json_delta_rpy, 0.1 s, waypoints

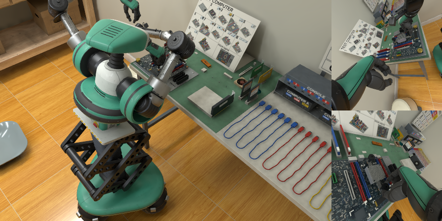R 400 66 918, 0 0 -100, 60 -80 0, 8, tips 13 31 124, 15 63 126, 7 45 62, -10 42 56, -22 41 51. L 456 365 1024, 1 0 -100, -49 87 0, 13, tips 15 -33 125, 24 -61 126, 7 -61 126, -10 -41 66, -21 -39 59. Base. Camera -416 -951 1964, 44 51 -74, 76 -65 -1

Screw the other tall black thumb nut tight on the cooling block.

{"right": {"position": {"x": -0.4, "y": -0.5, "z": 9.0}, "rotation": {"roll": -0.1, "pitch": 0.2, "yaw": 14.6}, "grip": 0.12, "thumb": {"thumb_x": 0.5, "thumb_y": -2.1, "thumb_z": 0.2}, "index": {"index_x": 0.0, "index_y": 1.5, "index_z": 0.0}, "ring": {"ring_x": 0.0, "ring_y": -1.0, "ring_z": 0.9}, "little": {"little_x": 0.6, "little_y": -0.5, "little_z": 0.3}}, "left": {"position": {"x": -0.6, "y": -0.6, "z": 0.5}, "rotation": {"roll": -0.2, "pitch": -0.3, "yaw": 0.7}, "thumb": {"thumb_x": 0.0, "thumb_y": 0.4, "thumb_z": 0.0}, "index": {"index_x": 0.0, "index_y": 0.1, "index_z": 0.0}, "middle": {"middle_x": 0.0, "middle_y": 0.8, "middle_z": 0.0}, "ring": {"ring_x": 0.0, "ring_y": 0.0, "ring_z": 0.1}, "little": {"little_x": 0.4, "little_y": 0.0, "little_z": -0.2}}, "base": {"forward": 0.1, "left": 0.2, "turn_left": 0.0}}
